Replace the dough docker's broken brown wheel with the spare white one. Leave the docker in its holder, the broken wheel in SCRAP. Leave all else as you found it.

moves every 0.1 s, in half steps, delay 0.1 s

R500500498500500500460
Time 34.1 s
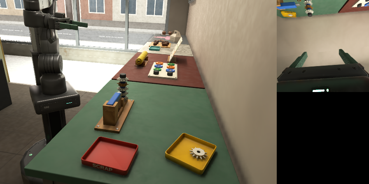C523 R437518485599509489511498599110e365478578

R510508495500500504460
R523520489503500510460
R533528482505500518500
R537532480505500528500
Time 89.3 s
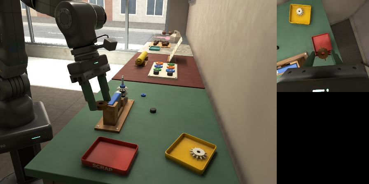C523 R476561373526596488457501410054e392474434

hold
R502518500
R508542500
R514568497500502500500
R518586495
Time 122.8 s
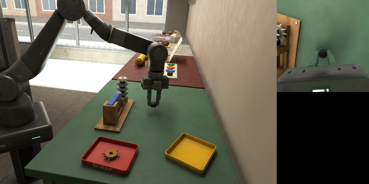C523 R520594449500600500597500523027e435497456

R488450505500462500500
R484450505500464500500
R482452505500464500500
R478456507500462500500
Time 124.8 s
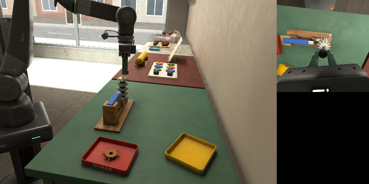C523 R486563461500600500499500600027e398476457

hold
R496498500
R496498500500498500500
hold
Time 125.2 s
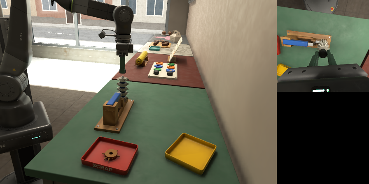C523 R484563462500600500497500600027e396475457

hold
hold
hold
R500510500
R502520500500502500500
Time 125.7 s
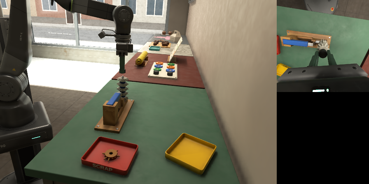C523 R484563462500600500496500600027e396475457

R500520500
R498516498
R498510498
R498506498500508500500
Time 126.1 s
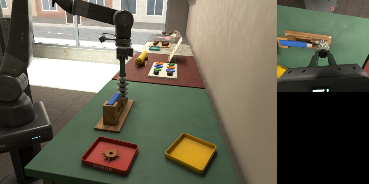C523 R484567462500600500497500600028e397475457

R498502498500546500500
R498504498500588500500
R498504498500608500500
R498504498500612500500
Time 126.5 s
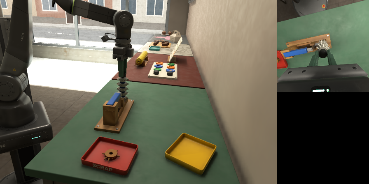C523 R484567463500600500539500592027e397476457

R498504496500612500500
R498504496500612500500
R498504496500614500500
R498504496500614500500
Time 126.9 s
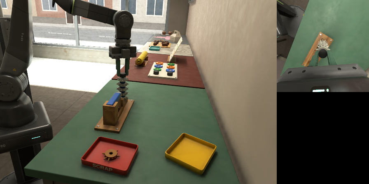C523 R484567463500600500594500533027e397476457

R498504496500612500500
R498504496500612500500
R498504496500612502500
R498504496500614502500
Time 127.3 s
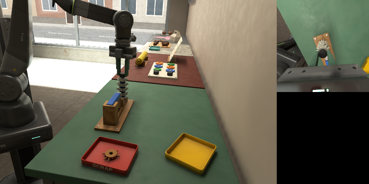C523 R484567463501600500588500452027e397476457

R496504496500614500500
R496504496500612500500
R496504496500612502500
R498504496500614502500
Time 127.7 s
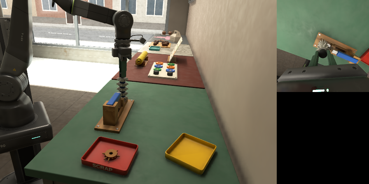C523 R484567463501600500513500401027e397476457

R496504496500614502500
R496504496500612500500
R496504498500612500500
R498504498500614502500
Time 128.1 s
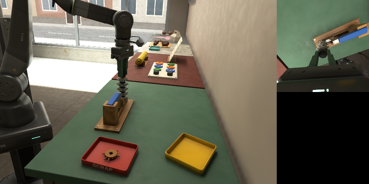C523 R484567462501600500443500418027e397475457

R498504498500614502500
R498504498500612500500
R496504498500612500500
R496504498500612500500
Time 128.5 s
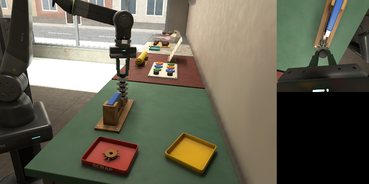C523 R484567462500600500401500487027e398476457

R498504498500614502500
R498504498500614502500
R498504498500612500500
R498504498498604500500
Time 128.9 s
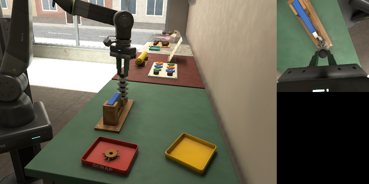C523 R484568462500600500424500565027e398476457

R498504498500566500500
R498504498500526500500
hold
hold
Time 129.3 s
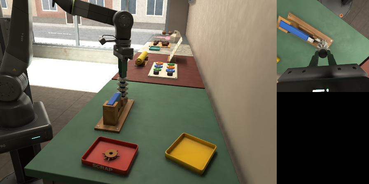C523 R484568462500600500456500590027e398476457

R498504498500500500510
R498504498500500500508
hold
hold
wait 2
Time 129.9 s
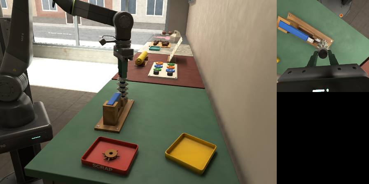C523 R484568462500600500456500590035e398476457

R498498500500492500500
R498498500500454500500
R498498498500412500500
R498498498500392500500
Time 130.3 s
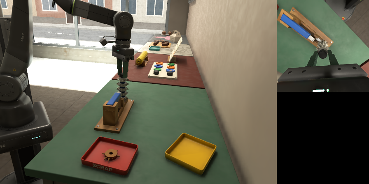C523 R484568462500600500436500577035e398476457

R500498498500388500500
R500498500500388500500
R498500500500390500500
R498500500500390500500
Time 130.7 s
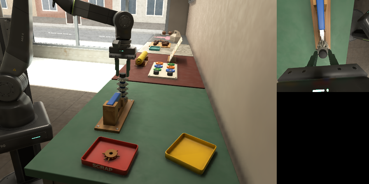C523 R484568462500600500400500504035e398476457

R498498498500388500500
R498498498500388500500
R498500498500388500500
R500500500500388500500
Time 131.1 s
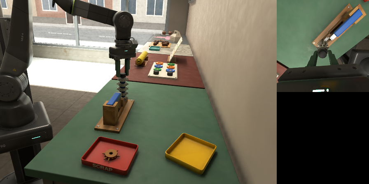C523 R484568462500600500430500429035e398476457

R500498500500388500500
R498498500500388500500
R498498498500390500500
R498500498500390500500
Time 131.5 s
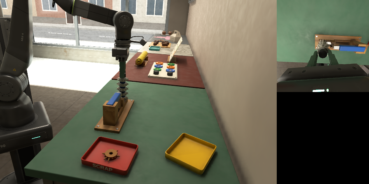C523 R484568462500600500516500401035e398476457

R498500498500388500500
R498498500500388500500
R498498500500388500500
R500498500500388500500
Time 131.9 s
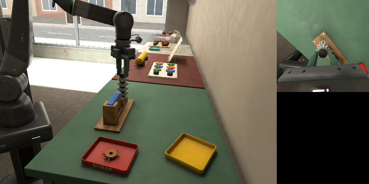C523 R484568462500600500578500438035e398476457

R500500498500388500500
R498500498500390500500
R498498498500390500500
R498498500500388500500
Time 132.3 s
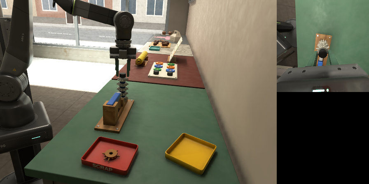C523 R484568462500600500599500516035e398476457

R498500500500388500500
R498500500500388500500
R498498498500388500500
R498498498500388500500
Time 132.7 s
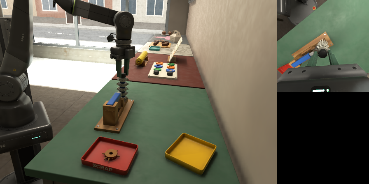C523 R484568462500600500554501584035e398476457

R498498498502396500500
R500498500502436500500
R500498498500478498500
R498500500
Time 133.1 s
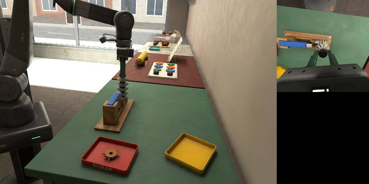C523 R484568462500600500497500600035e398476457

R498500500500500500500
hold
R498498498500500500482
hold
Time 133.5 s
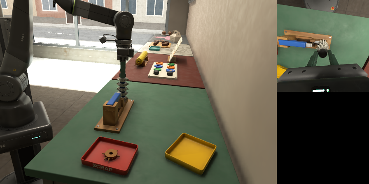C523 R484568462500600500496500600035e398476457

hold
hold
R498500498500508500500
R498500498500548500500
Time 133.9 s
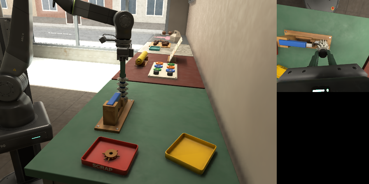C523 R484568462500600500497500600028e398476457

R498500498500588500500
R498500498500606500500
R498500498500610500500
R498500498500612500500
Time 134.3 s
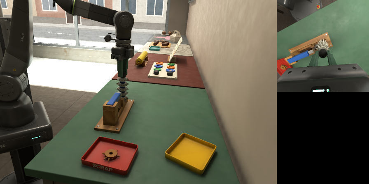C523 R484568462500600500557500582028e398476457

R498500498500612500500
R498500498500612500500
R498500498500612500500
R500500498500612500500
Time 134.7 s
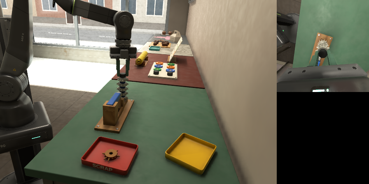C523 R484568462500600500599500512028e398476457

R500500498500612500500
R498500498500610500500
R498500498500610500500
R498500498500612500500
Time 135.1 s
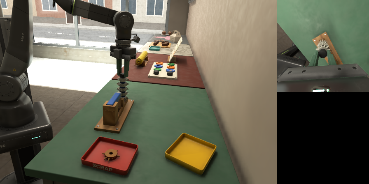C523 R484568462500600500576500435028e398476457

R498500498500612500500
R498500498500612500500
R498500498500612500500
R498500498500612502500
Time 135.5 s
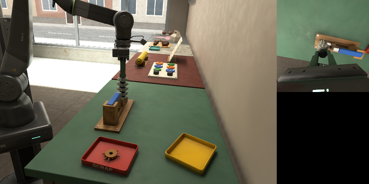C523 R484568462500600500501500400028e398476457

R498500498500612502500
R498500498500612500500
R498500498500610500500
R498500498500610500500
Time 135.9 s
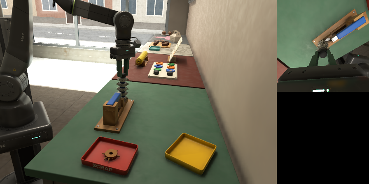C523 R484568462500600500427500432028e398476457

R500500498500612500500
R498500498500612500500
R498500498500612500500
R498500498500612500500
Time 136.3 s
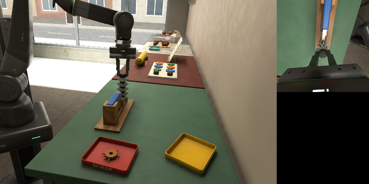C523 R484568462500600500400500509028e398476457

R498500498500612500500
R498500498500610502500
R498500498500604500500
R498500498500566500500
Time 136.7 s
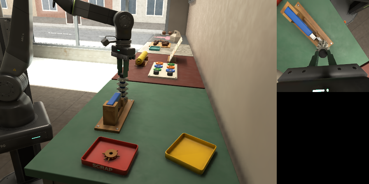C523 R484568462500600500439500579028e398476457

hold
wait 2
R500500498500500500510
R500500498500500500508
hold
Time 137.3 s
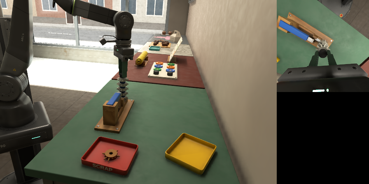C523 R484568462500600500456500590028e398476457

hold
hold
hold
R498500500500476500500
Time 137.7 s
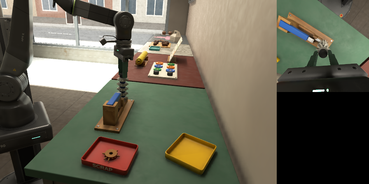C523 R484568462500600500455500590036e398476457

R498500500500432500500
R498498500500400500500
R498498498500390500500
R498498498502388500500
